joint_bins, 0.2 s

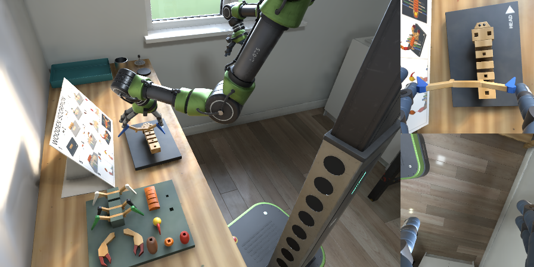R joints 4 50 25 -3 -116 -4, 646 -266 208, 0 0 -100, 100 0 0, 126, tips 0 -75 146, 12 74 147, -12 74 147. L joints 30 12 81 30 -112 32, 519 391 162, 32 0 -95, -45 -88 -15, 126, tips 0 74 146, 12 -83 141, -12 -74 146. Torso joints 822. Base. Camera -266 764 851, 57 -49 -66, -63 -77 3

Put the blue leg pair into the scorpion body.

128 128 128 128 128 128 255 128 128 128 128 128 128 128 128 128 126 129 111 130 134 131 243 128 128 128 128 128 128 128 128 128 128 128 128 128
